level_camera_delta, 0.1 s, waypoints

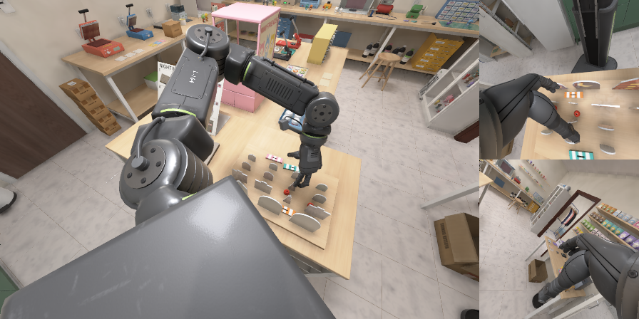R 549 161 -134, 32 92 21, 78 -38 50, 81, tips 13 -10 103, 18 89 104, 3 90 105, -11 90 102, -24 88 86. L 170 426 275, -12 95 30, -15 -32 94, 81, tips 13 11 103, 20 -89 104, 5 -90 105, -8 -34 55, -18 -32 50. Base. Head 57 54. Camera 1473, 0 80 59, 100 0 0

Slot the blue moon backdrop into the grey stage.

R500500500499499501500t500500500r500500500 L471529469478547493500t500500500r500500500l500500500 B500500499 E499500
